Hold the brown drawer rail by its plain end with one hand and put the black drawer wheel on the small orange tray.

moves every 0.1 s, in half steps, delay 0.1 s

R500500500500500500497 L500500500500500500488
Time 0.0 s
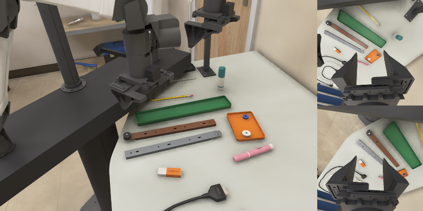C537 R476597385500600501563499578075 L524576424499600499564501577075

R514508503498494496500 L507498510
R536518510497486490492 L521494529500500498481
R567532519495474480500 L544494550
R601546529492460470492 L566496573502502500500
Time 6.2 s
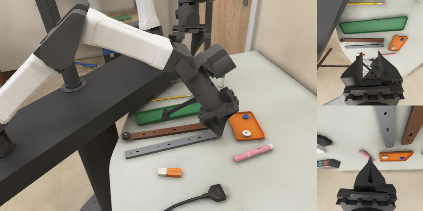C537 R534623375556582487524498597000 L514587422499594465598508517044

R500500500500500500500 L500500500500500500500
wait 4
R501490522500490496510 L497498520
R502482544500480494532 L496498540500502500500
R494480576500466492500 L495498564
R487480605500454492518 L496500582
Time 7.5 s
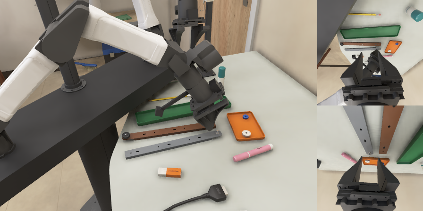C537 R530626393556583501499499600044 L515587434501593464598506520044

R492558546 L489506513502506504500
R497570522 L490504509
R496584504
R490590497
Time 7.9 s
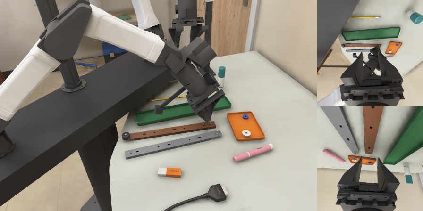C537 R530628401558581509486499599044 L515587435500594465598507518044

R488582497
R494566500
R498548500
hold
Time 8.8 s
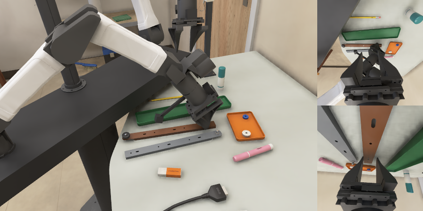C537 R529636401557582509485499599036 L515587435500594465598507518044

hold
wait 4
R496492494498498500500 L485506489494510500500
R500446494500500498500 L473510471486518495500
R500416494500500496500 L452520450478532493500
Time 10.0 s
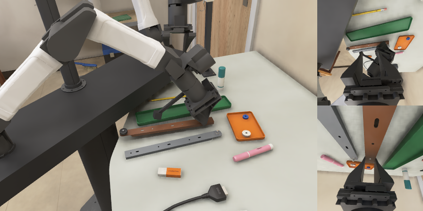C537 R528630401556582510485499599025 L506591429495591459600505499044

R524452373500562498500 L421542366472542497500
R523482355498570502500 L430530348472534497500
R520504349498572504500 L434518336470526496500
R519508355498572504500 L440512341472520497500
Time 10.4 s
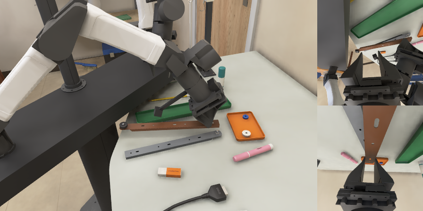C537 R530626387557582498506499600025 L493599414484587454596503472044

R515516363498572504500 L450506349470514496500
R507524368498570506500 L464518378474510497500
R498524374498568508500 L476538417482504497500
R495520394500558508500 L489550449490502497500
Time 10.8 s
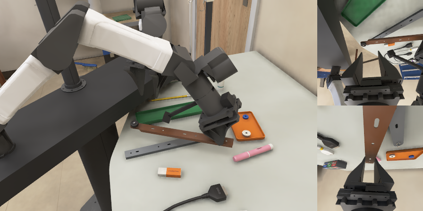C537 R535624366554581479537499593025 L484603395478583449592500461044

R496514416500548506500 L496550470
R493512448 L499540484
hold
R489514489500512506500
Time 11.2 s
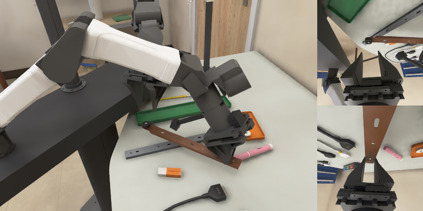C537 R536625352547582467558499581025 L482609390478582447592498460044

hold
R496514498
R498512498
hold
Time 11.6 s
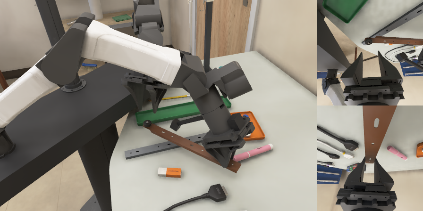C537 R534625351545583466561500579025 L482610389478581445592497460044

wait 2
L496528500
L492542498504496500500
L490556495
L488562497504494500500
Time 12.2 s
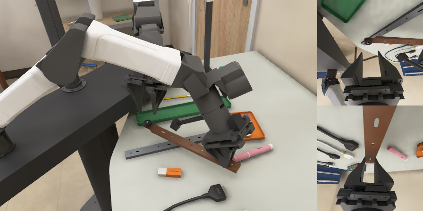C537 R534625351544583465561500579025 L482612388478581445592497460044

L490554495
L494544494
L496536492
L496532494
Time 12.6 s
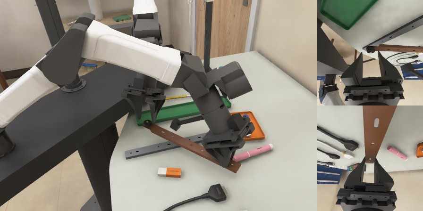C537 R534625351544583465561500579025 L481619388479582447592498461044

L496528498
hold
hold
hold
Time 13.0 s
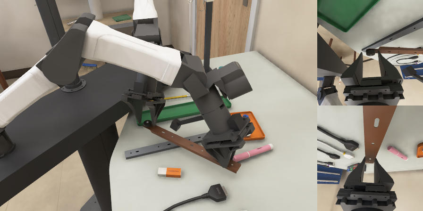C537 R534625351544583465562500579025 L481621387479581445592498462044

hold
hold
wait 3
L498514506502498500460
L498514506502498500460
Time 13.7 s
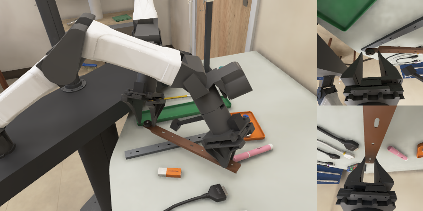C537 R534625351544583465562500579025 L481621387479581445592497462044

L498514506502500500463
hold
L498500504502500500500
L498476498500500500500
L498458496498500500500
L498446496
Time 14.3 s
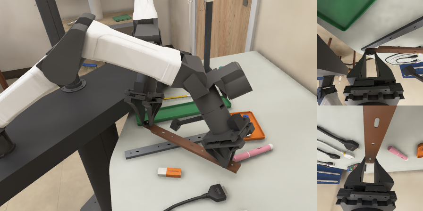C537 R534625351544583465562500579025 L481621387479580444592497462024

L496436494
L496434496
L496446498
L496462502
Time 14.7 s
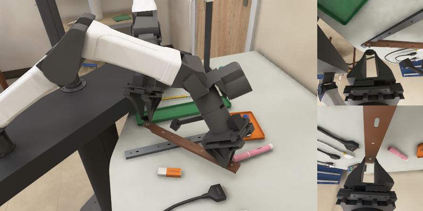C537 R534625351544583465562500579025 L481615386480580443592497462024

hold
hold
hold
L516494501500502500500
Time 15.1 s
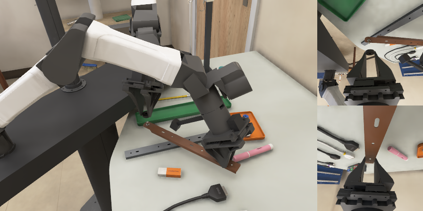C537 R534625351544583465562500579025 L481612387480580444592497462024

L538504506500504500500
L574510508502508500500
L606516509502510500500
L627520514504514500500
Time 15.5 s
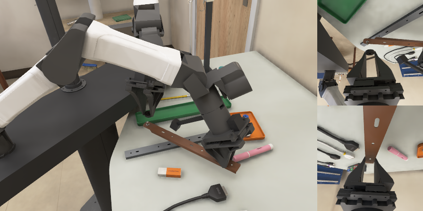C537 R534625351544583465562500579025 L485613387480581444593497462024

L635520517504518500500
L633518519502522500500
R502508502500500500500 L631516519500526502500
R505494520500492496500 L631520521500526502500
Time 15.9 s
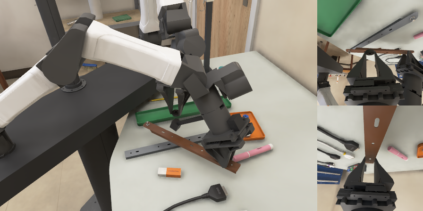C537 R534625351544583465562500579025 L507615390481582446593497463024

R506480544500480494500 L631524523502528502500
R504476576500464492500 L629524525502528502500
R501472608500450492500 L627524524502526502500
R505456630503440488500 L625524524502526502500
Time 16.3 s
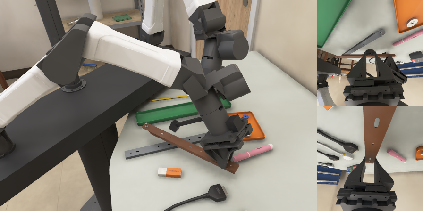C537 R533628353544583467559501581025 L529618392479582447590496457024

R515444639503434484500 L621528522502524504500
R519442639505432480500 L603536521502522504500
R515448635505430482500 L579544520502520506500
R509456633503430484500 L543556518502516506500
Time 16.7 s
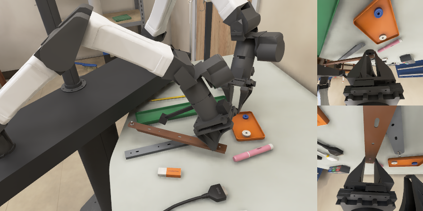C537 R531628372551584480535501594025 L551621394477583448587494452024

R503464634503430486500 L513560513
R501480630503432490500 L496550506500510506500
R498496622502438492500
R497512594502450496500 L494518496
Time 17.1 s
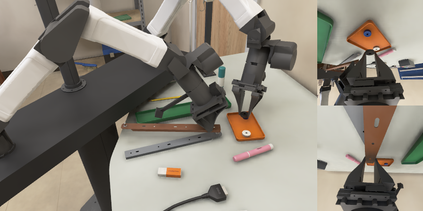C537 R530627390556583498506499600025 L557628397473583451585496447024

R495530560500464498500
R496534532
L496514498498502502500
hold
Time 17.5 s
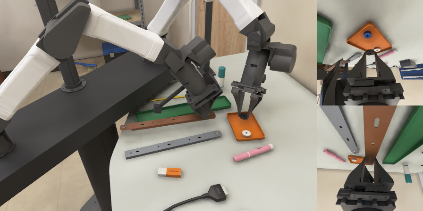C537 R529627402557581510486498599025 L557628397473583451584496446024

hold
hold
hold
hold
L498524496498504504500
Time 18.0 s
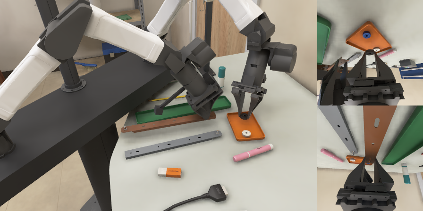C537 R529628402558581511484498599025 L557628397473583451584495446024

L502534492496506502500
L500546494496506504500
L498552496
L498550496496504504500
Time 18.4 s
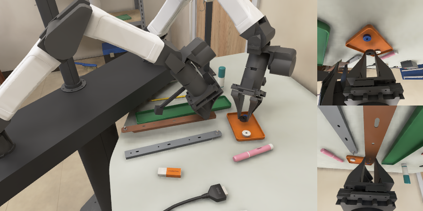C537 R529628402558581511484498599025 L557632397472582451583496445024

L496546496
hold
L494532502
hold
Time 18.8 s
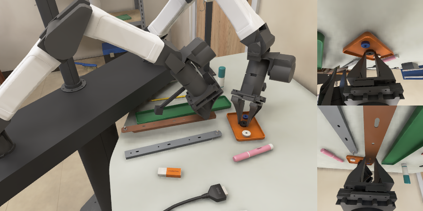C537 R529628402558581511484498599025 L557635396471582450583495444024

hold
hold
L492524506500502504512
hold
hold
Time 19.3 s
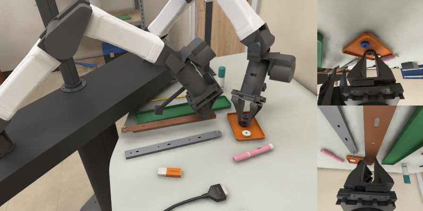C537 R529628402558581511484498599025 L558635395471581450583494444032

hold
R494528500 L492518508
R494542498500498504500 L496484504500500502500
R494556494 L500444500498500500500
R492568494 L500412500
R490572494 L500382500496500498500
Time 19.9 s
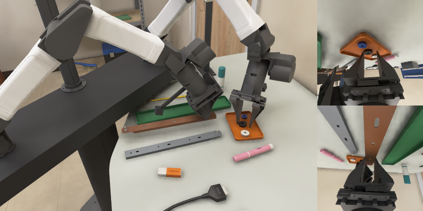C537 R530629402558581511484498599025 L558635395471581450583495444036

R490568494 L504356496
R496558494 L502350500492500494539
R500544494 L496368506
L487398511
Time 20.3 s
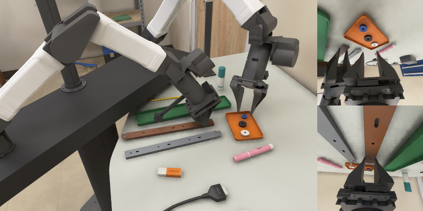C537 R528636402556582511484498599025 L557621396472581449583493444036

L487434513
L489460511
hold
hold
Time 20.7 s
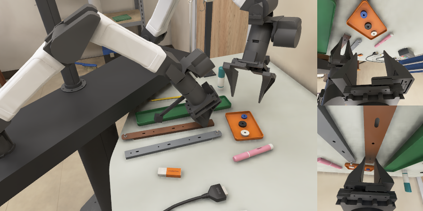C537 R528636402556582511484498599025 L556610397472581449583493444075

L504474498
hold
hold
R500534494500500502519
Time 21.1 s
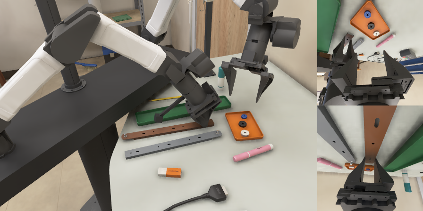C537 R528636402556582511484498599025 L555610398471582450583496444075

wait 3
R500506502500498500500
R504460502502498498500
R506420500
R504392498502500496500
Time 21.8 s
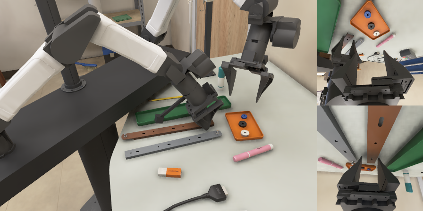C537 R529636401557582510484498599044 L555610398471582450583496444075

R495370484502502496500
R484358461502506494500
R471364436502512496500
R454384412500516500500
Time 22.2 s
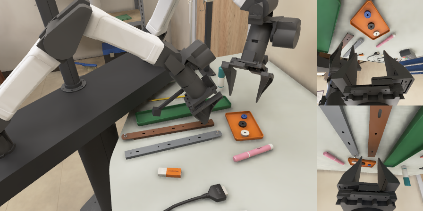C537 R528626400556582510484498599044 L555610398471582450583496444075

R445416405500516506530
R446446419500514508500
R455466446
R467478474500504506500
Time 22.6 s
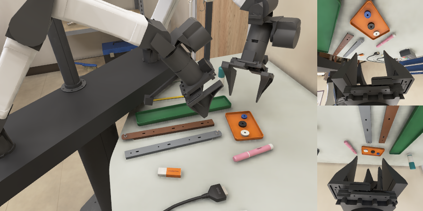C537 R524610388559580506492498600074 L555610398471582450583496444075

hold
hold
hold
hold
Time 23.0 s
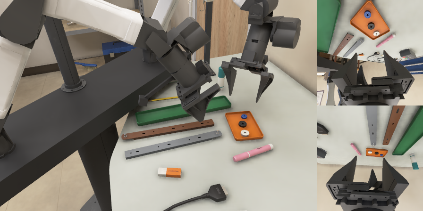C537 R521609384557582505494498600074 L555610398471582450583496444075

hold
hold
hold
hold
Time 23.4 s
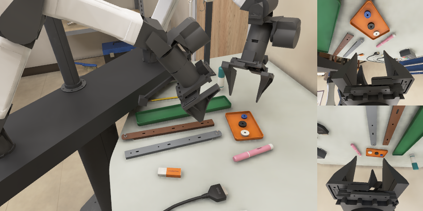C537 R521609384557582505494498600074 L555610398471582450583496444075

hold
hold
hold
hold
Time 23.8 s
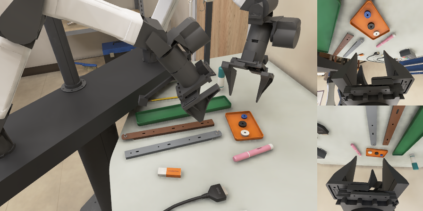C537 R521609384557582505494498600074 L555610398471582450583496444075

done
